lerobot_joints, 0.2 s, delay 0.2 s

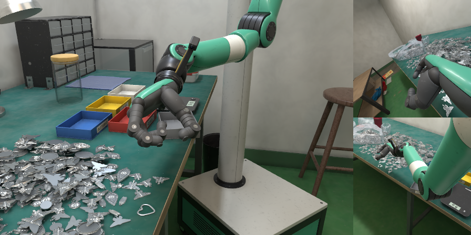R joints 77 20 68 51 -38 10, 400 -668 125, 84 -5 -54, -6 -100 1, 21, tips 24 28 133, 25 85 135, 8 54 93. Camera 833 -940 366, -79 51 -35, 54 84 0
{"j1.pos": 77.3, "j2.pos": 19.7, "j3.pos": 67.9, "j4.pos": 50.8, "j5.pos": -38.2, "j6.pos": 9.8, "grip.pos": 18, "thumb_x.pos": 24.1, "thumb_y.pos": 28.2, "thumb_z.pos": 133.2, "index_x.pos": 25.3, "index_y.pos": 84.7, "index_z.pos": 135.2, "middle_x.pos": 8.4, "middle_y.pos": 54.3, "middle_z.pos": 93.2}

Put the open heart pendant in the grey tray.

{"j1.pos": 75.4, "j2.pos": 26.6, "j3.pos": 56.6, "j4.pos": 34.9, "j5.pos": -36.0, "j6.pos": 12.4, "grip.pos": 15, "thumb_x.pos": 24.1, "thumb_y.pos": 30.2, "thumb_z.pos": 133.1, "index_x.pos": 25.6, "index_y.pos": 84.5, "index_z.pos": 134.8, "middle_x.pos": 8.4, "middle_y.pos": 54.7, "middle_z.pos": 92.9}
